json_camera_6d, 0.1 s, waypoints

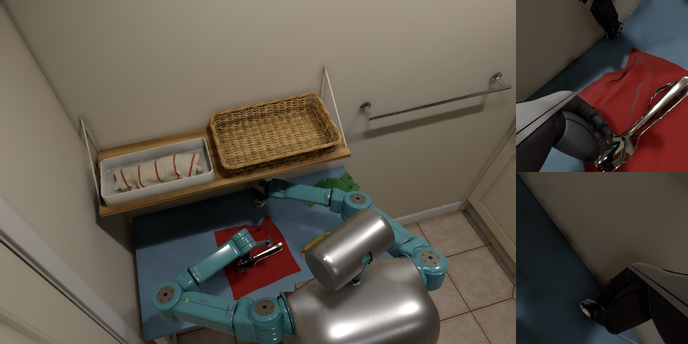R 10 108 1619, 1 58 82, -53 -69 49, 0, tips 16 43 122, 21 56 124, 4 57 124. L -48 316 1449, 16 77 62, 43 51 -75, 0, tips 16 -43 121, 22 -54 124, 4 -55 124. Base. Camera 1386, -3 -61 -79
{"right": {"position": [0.010, 0.108, 1.619], "rotation": [-0.851, 0.434, -0.297, -0.526, -0.692, 0.495], "gripper": 0.000, "thumb": [0.016, 0.043, 0.122], "index": [0.021, 0.056, 0.124], "middle": [0.004, 0.057, 0.124]}, "left": {"position": [-0.048, 0.316, 1.449], "rotation": [0.891, -0.381, 0.248, 0.427, 0.512, -0.745], "gripper": 0.000, "thumb": [0.016, -0.043, 0.121], "index": [0.022, -0.054, 0.124], "middle": [0.004, -0.055, 0.124]}, "base": [0.000, 0.000, 0.000]}

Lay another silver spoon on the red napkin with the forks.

{"right": {"position": [0.009, 0.108, 1.619], "rotation": [-0.851, 0.434, -0.297, -0.526, -0.692, 0.495], "gripper": 0.000, "thumb": [0.016, 0.054, 0.118], "index": [0.021, 0.049, 0.121], "middle": [0.004, 0.055, 0.123]}, "left": {"position": [-0.048, 0.321, 1.455], "rotation": [0.897, -0.371, 0.241, 0.416, 0.522, -0.744], "gripper": 0.000, "thumb": [0.018, -0.053, 0.117], "index": [0.021, -0.046, 0.120], "middle": [0.004, -0.053, 0.122]}, "base": [0.000, 0.000, 0.000]}
